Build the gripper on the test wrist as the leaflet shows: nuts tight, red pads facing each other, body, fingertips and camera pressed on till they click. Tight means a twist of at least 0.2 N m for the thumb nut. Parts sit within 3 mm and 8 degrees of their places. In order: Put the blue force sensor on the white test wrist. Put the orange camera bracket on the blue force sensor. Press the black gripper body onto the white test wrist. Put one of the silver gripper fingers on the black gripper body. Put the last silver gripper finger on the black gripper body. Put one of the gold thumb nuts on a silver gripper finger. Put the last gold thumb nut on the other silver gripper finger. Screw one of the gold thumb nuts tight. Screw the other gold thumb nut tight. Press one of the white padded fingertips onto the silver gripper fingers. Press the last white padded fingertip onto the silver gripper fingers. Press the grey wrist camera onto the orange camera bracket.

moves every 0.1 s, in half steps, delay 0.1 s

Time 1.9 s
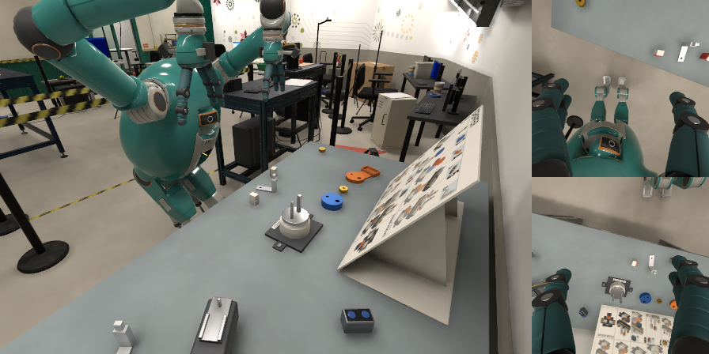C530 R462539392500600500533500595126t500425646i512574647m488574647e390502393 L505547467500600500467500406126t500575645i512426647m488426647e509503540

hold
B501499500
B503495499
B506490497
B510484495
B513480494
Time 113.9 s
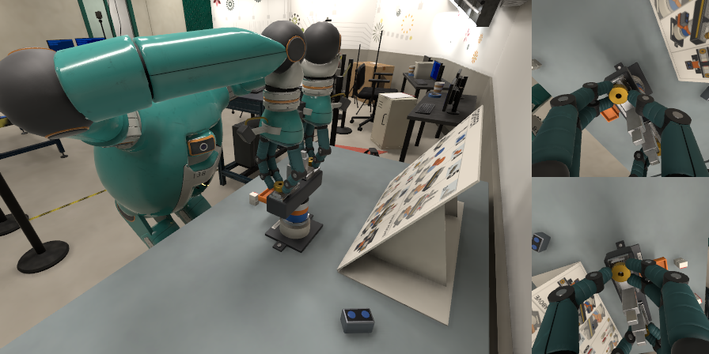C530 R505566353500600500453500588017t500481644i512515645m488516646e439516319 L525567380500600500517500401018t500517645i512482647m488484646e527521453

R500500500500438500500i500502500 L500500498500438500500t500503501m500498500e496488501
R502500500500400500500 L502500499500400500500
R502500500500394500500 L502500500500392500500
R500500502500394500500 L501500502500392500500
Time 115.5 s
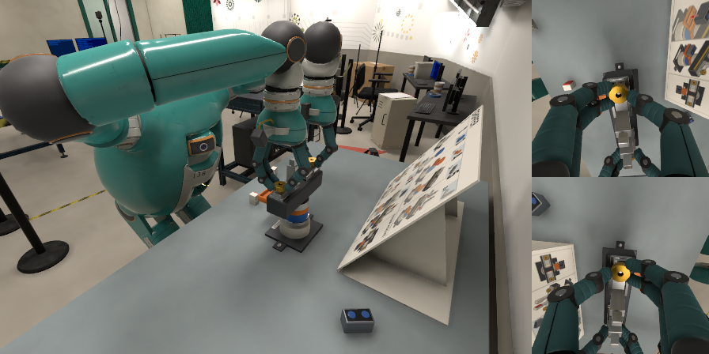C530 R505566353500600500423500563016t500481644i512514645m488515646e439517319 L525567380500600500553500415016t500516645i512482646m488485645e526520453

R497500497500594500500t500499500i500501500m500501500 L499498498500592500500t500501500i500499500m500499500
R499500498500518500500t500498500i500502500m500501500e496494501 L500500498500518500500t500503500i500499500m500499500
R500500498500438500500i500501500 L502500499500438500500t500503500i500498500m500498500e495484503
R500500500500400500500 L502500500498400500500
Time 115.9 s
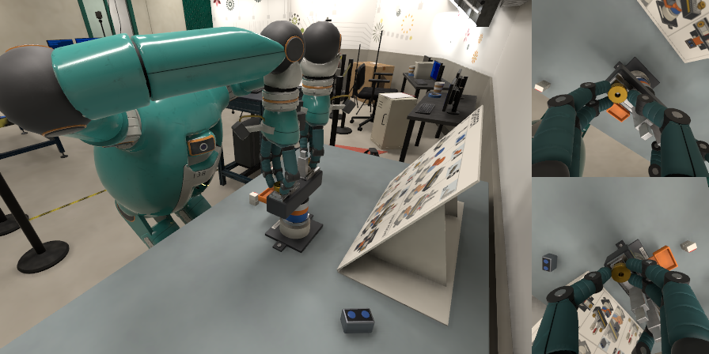C530 R504566353500600499449501586020t500479645i512516645m488517646e439516319 L525567380500600501520501402020t500518645i512479647m488483646e526520453

R500500500500394502500t500501500 L502500500499392498500
R502500500500394502500 L501500502500392500500
R501500502502392500500t500498501i500499501m500498501e504506499 L501498502500394500500t500497501i500504500m500502501
R500500502502392500500t500503499i500499500m500498499 L500500502500394500500i500505500
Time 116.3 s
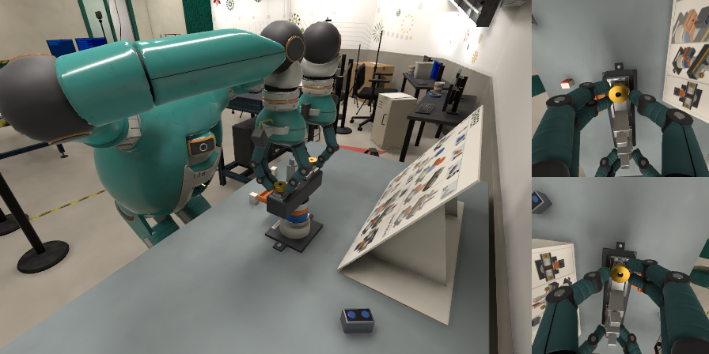C530 R505566353500600500401500515021t500479645i512516646m488517646e440518319 L526567380500600500589500455022t500519645i512479647m488482646e525516454

R500500502500400500500t500509497i500495498m500494498 L500500502500400500500i500505500
R500502502500438500500t500515494i500490496m500490496 L500502502500438502500t500496498i500502499m500501499
R500500502500486500500t500514495 L500500500500486500500t500490496i500504498m500505498
R498498500500542500500 L498500500500542500500t500490496i500505498
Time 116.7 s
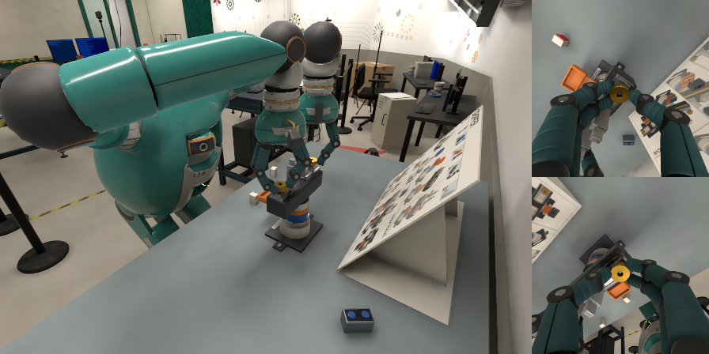C530 R505566353500600500405500468016t500481644i512514645m488515645e440520318 L526567380500600500600500500018t500518646i512482647m488484646e525515454

R498498500500584500500t500512496 L496498499500584500500t500490496i500506498m500506498
R498500500500602500500e495488503 L498498500500602500500t500488495i500508497m500507497
R498498500498606500500 L499498498500606500500t500486494i500509497m500508497
R499498498498608500500 L499498498500608500500
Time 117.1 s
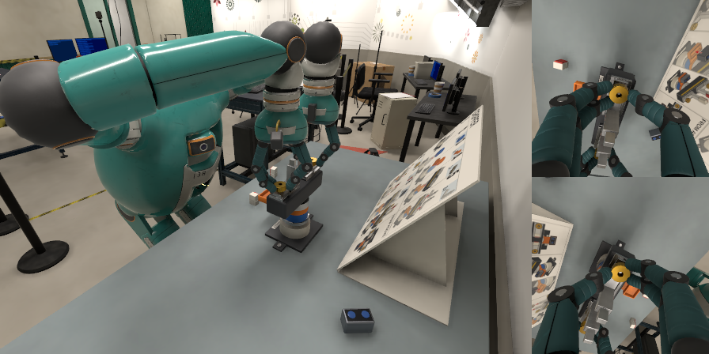C530 R505566353500600500404500528016t500481644i512514645m488515645e440518319 L526567380500600500582500443016t500517645i512482646m488485646e526518453

R499500498500608498500t500509497i500494498m500493498e493488502 L499498498500608500500t500489496m500507498
R499500498500608498500t500503499i500498499m500498499 L499498498500608500500t500497499i500503499m500502499
R499498498500592500500t500499500i500501500m500501500 L498498500500592500500t500502500i500499500m500499500
R499500498500518500500t500498500i500502500m500501500 L500498498500518498500t500503500i500498500m500498500
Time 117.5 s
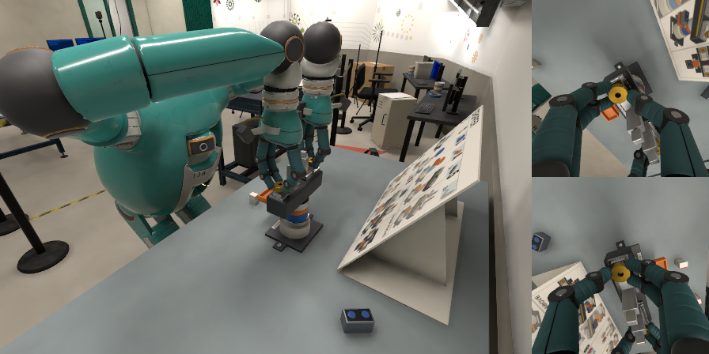C530 R505566353500600500459500591018t500481645i512515645m488517646e439516319 L525567380500600500510500400018t500517645i512480647m488483646e527521453

R500500498500438500500e500500500 L502500499500438498500t500503500i500498500m500498500
R500500500500400502500 L502500500498400500500
R502500500500394502500 L501500502498392500500m500500499
R502500500500394500500t500501500m500499499 L501500502500392500500t500501500
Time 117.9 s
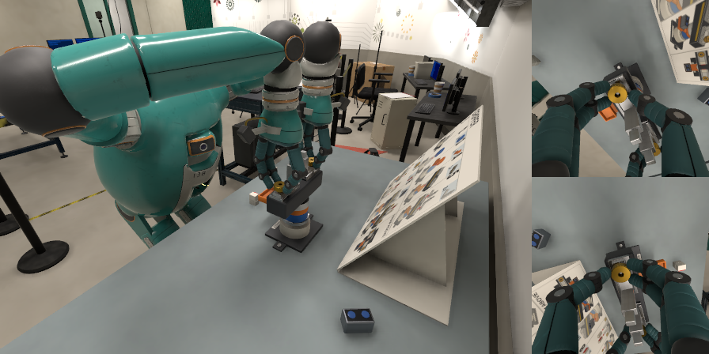C530 R505566353500600499415500552021t500479645i512516645m488517646e439517319 L526567380501600500565500424023t500520645i512479647m488481646e526519453

R500500502500392500500t500502501i500499502m500501501 L500500500500394502500t500497500i500504500m500503500
R500500502500392500500t500503501m500502501e502506499 L500500500500394500500i500505500m500503501
R500500502500400502500t500503499i500499500m500498500 L500500502500400500500i500505500
R500500502500438500500t500509496i500495497m500493497 L500500502500438500500t500498499i500502499m500500499
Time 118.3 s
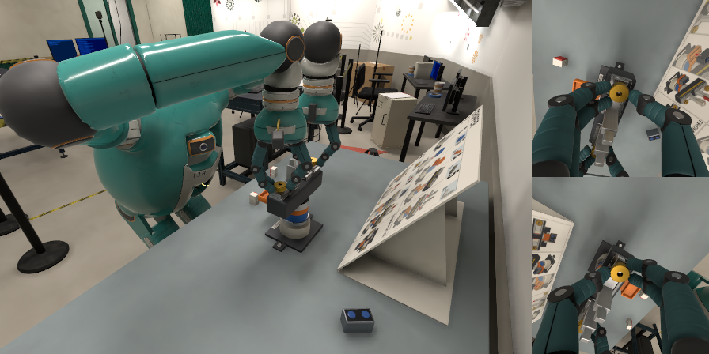C530 R505565353500600499401500485021t500480646i512516647m488518646e440519318 L526567380500600500598500483019t500519646i512481647m488483646e525516454

R498502501500486500500t500514494i500492496m500489496 L500500502500486500500t500491497i500505498m500503498
R498500500500542500500 L498500500500542500500t500492497
R498498500500584500500t500513495i500491497m500491498 L498500500500584500500t500491497i500506498m500504499
R499498498500604500500 L498500500500602500500t500490496i500507498m500504499
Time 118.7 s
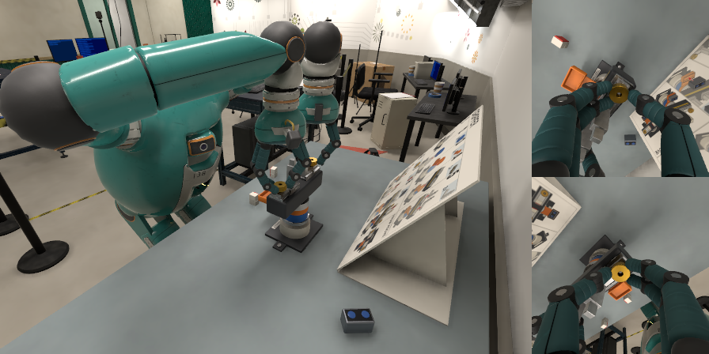C530 R505566353500600499401500489016t500481645i512514645m488515645e440519318 L526567380500600500598500478018t500518645i512482646m488485645e526517454

R499498498500608500500e495488503 L498500500500606500500t500491496
R499498498500608498500m500491497 L499500498500608500500t500489496i500509497m500505499
R499498498500608498500t500510496i500494498m500493497 L499498498502608500500t500492497i500508498
R497500497500608500500t500503499i500498499m500497499e493484504 L499498498500608500500t500498499i500503499m500502499e501504496
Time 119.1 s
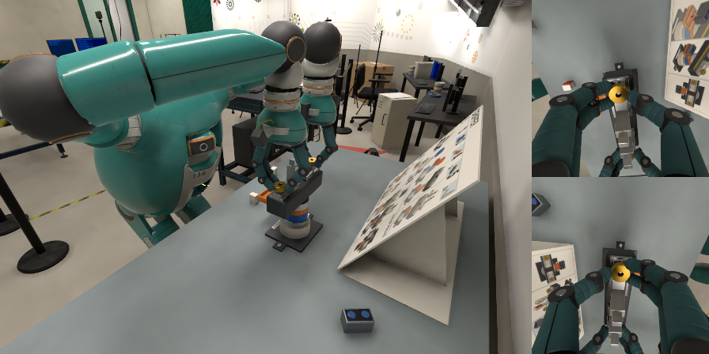C530 R505566353500600500423500563016t500481645i512514645m488515646e439517319 L525567380500600500553500415017t500516645i512481647m488485646e526520453

R497500495500594500500t500499500i500501500m500501500 L499500498500592500500t500501500i500499500m500499500
R499498498500518500500t500498500i500502500m500502500 L500500500499518498500t500503500i500499499m500498499
R500500498500438500500t500498500i500502500 L502500499500438500500t500503500i500499499
R502502500500400500500 L502500499500400500500m500498500
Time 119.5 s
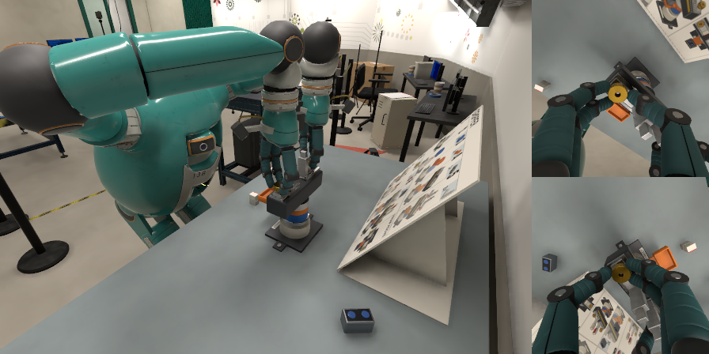C530 R504565353500600500442500581021t500479645i512516646m488519646e439516319 L525567380500600500530500404021t500519645i512479646m488482645e526520453

R501500502500394500500e504506499 L502500500500394500500
R501498502500392502500t500501500 L501500502500392500500
R500500502500392502500 L501500502500392500500
R500502502500394500500 L501500502498394500500t500502500m500499500
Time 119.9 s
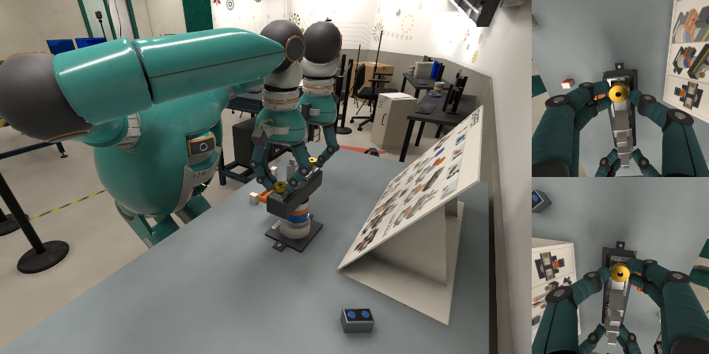C530 R505565353500600500401500514021t500479645i512516646m488518646e440518319 L526567380500600500589500455023t500520645i512478646m488481646e526517453

R500500502500400500500t500502500 L500500502500400500500t500502501m500498501
R500500502500436500500 L498500501500436500500
hold
Rt500502499
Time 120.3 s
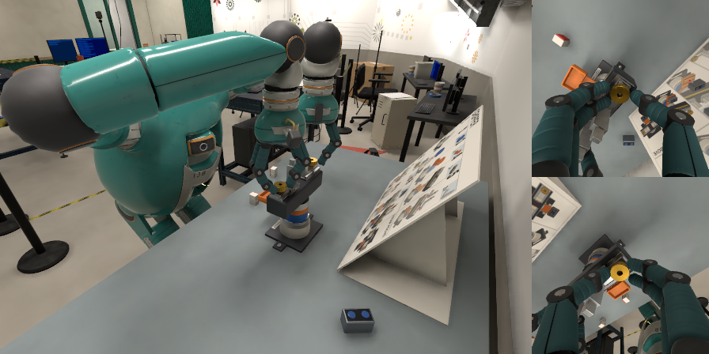C530 R505566354500600500406500467021t500479645i512516646m488518646e440520318 L526567380500600500600500501026t500522646i512478646m488480646e525516454

hold
Ri500501500
hold
Rt500499501i500499501m500497501 Lt500495500i500503500m500504500
Rt500506498i500497499m500496499 L502500500i500504500m500505500
R500500500500508500500t500513495i500491497m500491497 L504500501500508500500
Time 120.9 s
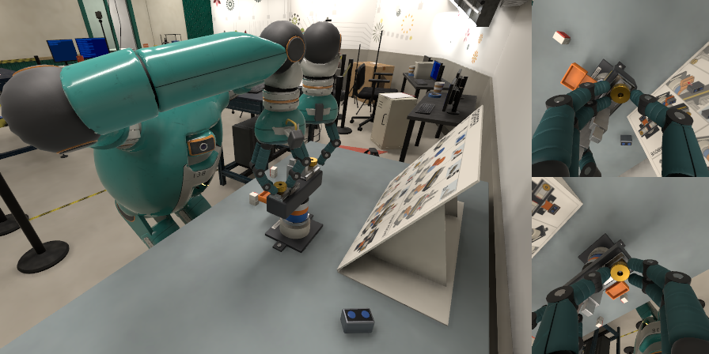C530 R505566354500600500405500468019t500480645i512516646m488515646e440520318 L526567380500600500600500500020t500519646i512481646m488483647e525516454

R500502500500544500500t500516494i500489496m500490496e497488503 L502500499500544500500t500500499i500504500
R498500500500584500500t500516494i500489496m500490496 L500500498500582500500t500492497i500504499m500505498
R499500498500602500500t500516494i500489496m500490496 L499500498500602500500t500486494i500510496m500510496
R499500498500606500500t500517493i500489496m500490496 L500500498500606500500
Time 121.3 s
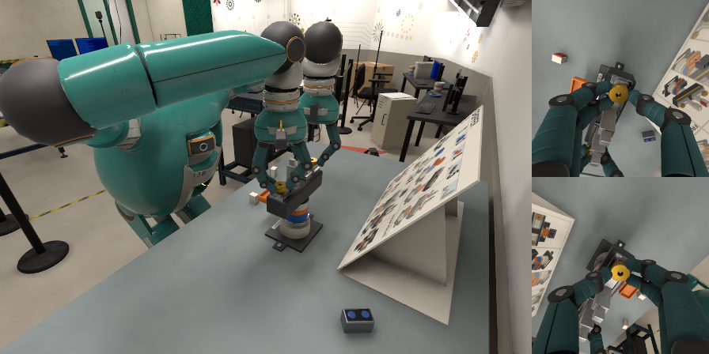C530 R505566353500600500404500528016t500482644i512514645m488514645e440518319 L526567380500600500582500443016t500516645i512481646m488485646e526518453

R499500498500608500500 L500500500500608500500i500511496m500508497
R497500497500608500500t500513495i500491497m500492497e495484505 L500500500500608498500t500491497i500509497m500506498
R497500497500608500500t500504499i500497499m500497499 L500500500500608498500t500497499i500503499m500502499
R497500497500594500500t500499500i500501500m500501500 L502498499500592500500t500501500i500499500m500499500
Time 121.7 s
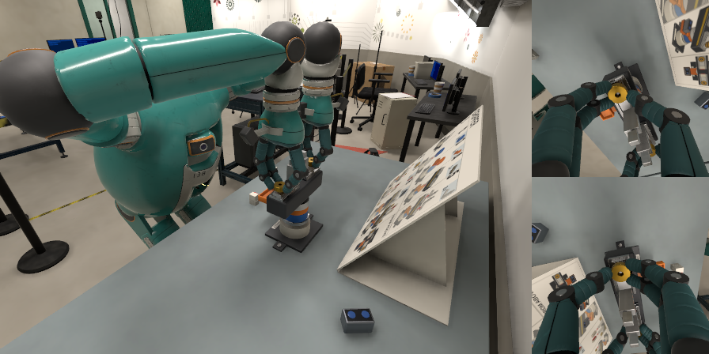C530 R505566353500600500445500583016t500481645i512515645m488515645e439516319 L525567380500600500526500403017t500516645i512480646m488485646e527521453

R499500498500518500500t500498500i500502500m500502500 L502498499500518500500t500502500i500498500m500498500
R499500498500438500500 L504500499500438500500t500503500i500498500m500498500
R500500500500400500500 L504500501500400500500e497484505
R502500500500394500500e504506499 L502500500500392500500i500500499
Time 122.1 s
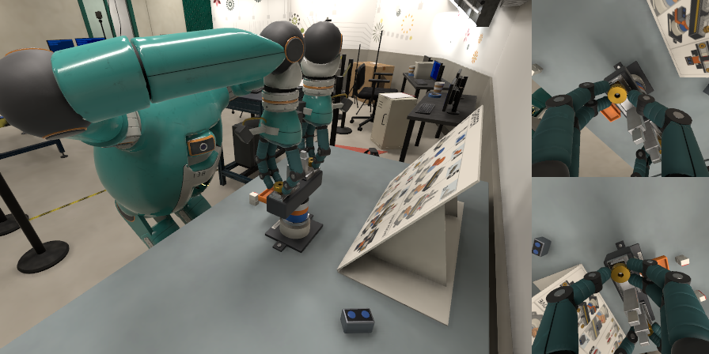C530 R504566353500600500426500568021t500479645i512516645m488517646e439517319 L526567380499600500548501412023t500519645i512478646m488481646e526520453

R501500502500394500500 L501500502500392500500i500502500
R500500502500392500500t500502501i500499501m500498501 L501500502500392500500t500497500i500504500m500504500
R500502502500392502500t500499501i500502501m500502501 L500500502500394500500t500497501
R500500502500400500500t500506498i500497499m500497499 L500500502500402500500i500504500
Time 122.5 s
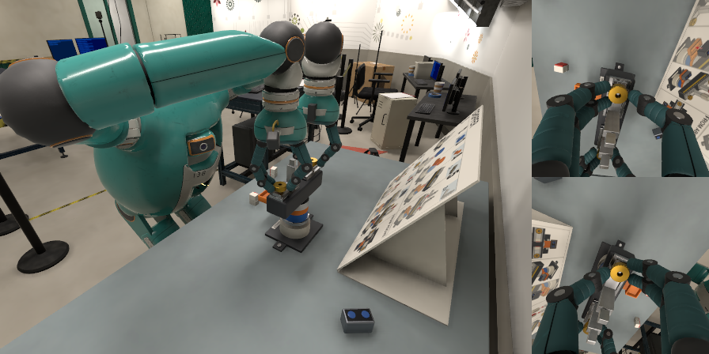C530 R505566353500600500400500494021t500479646i512517646m488517646e440519318 L526567380500600500596500474020t500518645i512480646m488483647e526517454

R500500502500438500500t500514494i500491496m500491496 L500500500500438500500t500495498i500504499m500504499
R500500500500486500500t500519492i500487495m500487495e498494501 L500500500500486500500t500487494i500509497m500509496
R500500500500542500500 L498500500500542500500t500484492i500511496m500512495
R499498498500584500500t500518493i500487496m500489496 L499498498500584500500t500486494m500510496
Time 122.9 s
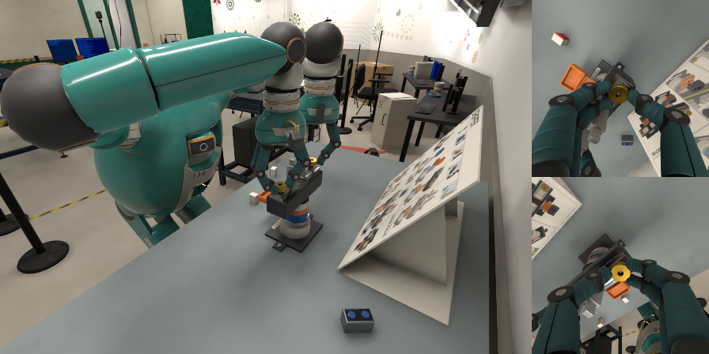C530 R505566354500600500402500481016t500482644i512515645m488514645e440519318 L526567380500600500599500487016t500516645i512482646m488485646e526517454

R499498498500602500500 L499498498500602500500t500485493i500512496m500510496
R499498498500608500500 L498498500500606500500t500487494i500511496m500509497
R497498497500608500500e493482504 L498498500500606498500
R497498495500608500500t500513494i500490496m500491497 L499498498500608498500t500490496i500508498m500507498
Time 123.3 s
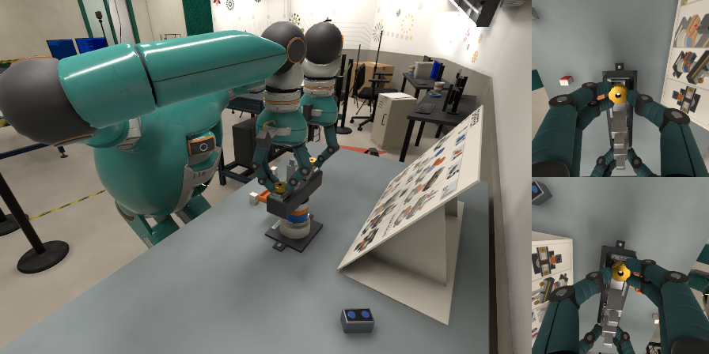C530 R505566354500600500416500555015t500482644i512514646m488514645e439517319 L526567380500600500562501421015t500516644i512482646m488485646e526519453

R497498495498608500500t500505498i500497499m500497499 L500498498500608500500t500497499i500503499m500503499
R497500497500594500500t500499500i500501500m500501500 L500498498500592500500t500501500i500499500m500500499
R497500497500520500500t500498500i500502500m500502500 L502498499498518500500t500502500i500498500m500499500
R499500498500440500500 L502500499498438500500t500503500m500499500
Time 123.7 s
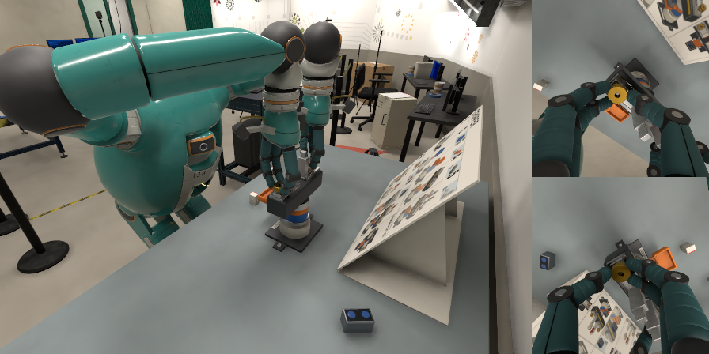C530 R504566353500600500449500586020t500479645i512516646m488518646e439516319 L526567379500600500520500402020t500517645i512479647m488482646e527521453

R500500500500402500500m500499499e502506499 L504500501500400500500t500502500m500500499
R502500500500394500500 L502500500500392500500
R501500502500392500500 L500500500500392500500e495482505
R501500502500392500500t500498501i500499501m500503501 L500500502500394500500t500498501m500499501
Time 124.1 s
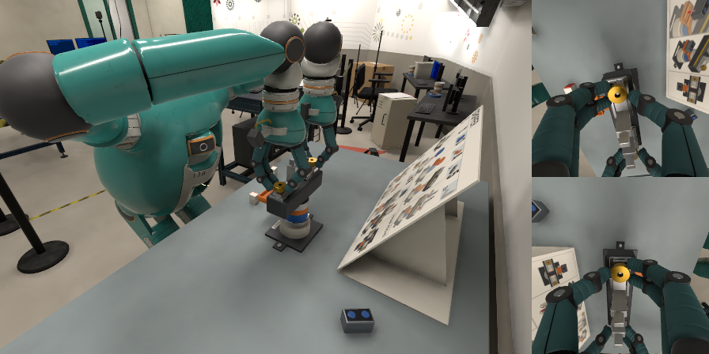C530 R505566353500600500406500534021t500479645i512516646m488517645e439518319 L526567380500600500579500438022t500519645i512479647m488482646e526518453

R500500502500392500500t500506499i500497500m500498500 L501500502500394500500t500497499i500503499m500501500
R500502502500400500500t500514495i500491497m500492498 L501502502500400500500t500490496i500509497m500507498
R500500502500438500500t500520492i500487494m500486495 L500500502500438502500t500483492i500515495m500514495
R498500501500486500500i500487495 L498500500500486500500t500483492i500515495m500513495
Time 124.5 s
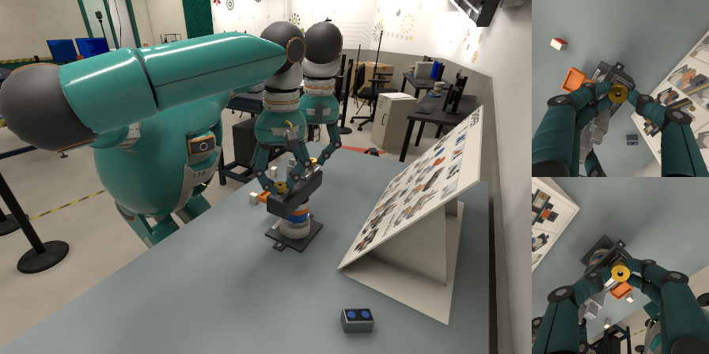C530 R505566353500600500405500469016t500482644i512514645m488515645e440520318 L526567380500600500600500499016t500516644i512482646m488484645e526516454

R498498500500542500500t500518493i500486495m500488496 L498498500500542500500t500483493m500512496
R498498500500584500500e497484505 L498498500500584500500t500486494i500512496m500509497
R498498500500604500500i500487495 L499498498500602500500t500489496i500509497m500506498
R499498498500608500500 L498498500500606500500m500507498
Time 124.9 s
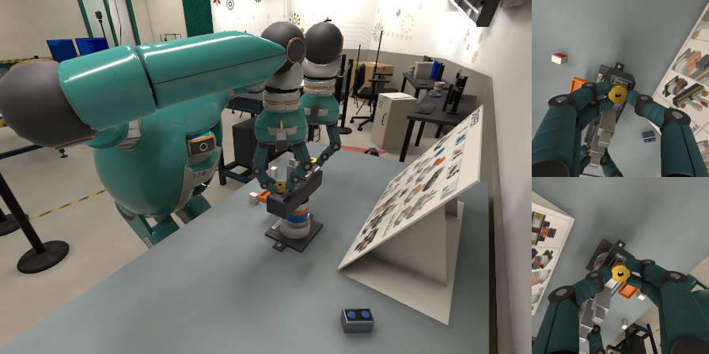C530 R505566353500600500402500518015t500482645i512514646m488514645e440518319 L526567380500600500587500451016t500516644i512482646m488485645e526518453

R499500498500608500500 L499498498500608500500
R499500498500608500500t500514495i500490497m500491497 L499498498500606500500t500492497i500507498m500505498
R497498497500608500500t500504499i500497499m500497499e493484504 L500498500500606500500t500497499i500503499m500502499
R497498497500592500500t500499500i500501500m500501500 L500500500500592500500t500501500i500499500m500500499
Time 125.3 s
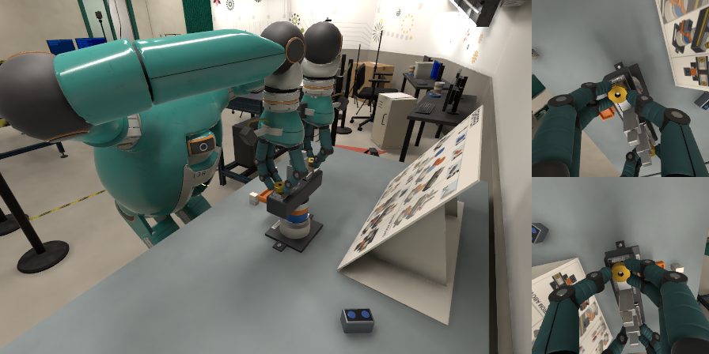C530 R505566353500600500445500583016t500481645i512514646m488515646e439516319 L525567380499600500526501403017t500516644i512481646m488483646e527521452

R499500498500518500500t500498500i500502500m500502500 L500500498500520500500t500502500i500499500m500499500e498494501
R500500498500438500500t500498500 L502500499500438500500t500502500
R500500500500402500500 L502498500498400500500
R502502500500394500500 L502500500500394500500
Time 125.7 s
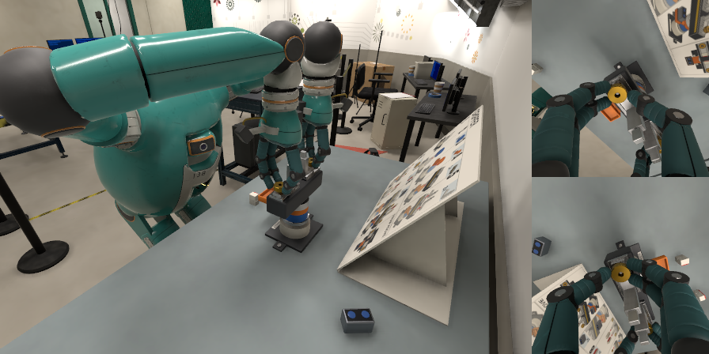C530 R504566353500600500420500561021t500479645i512516646m488518646e439517319 L526567380500600500557500418021t500518644i512479646m488481646e526519453

R502500500500392500500t500501499m500499499 L502500500500392500500m500501499
R500500502500392500500i500501500m500500499e502506499 L500502500500392500500
R500500502500392500500t500501500m500501500 L500500502500394500500
R500500502500400500500 L500500502500400500500
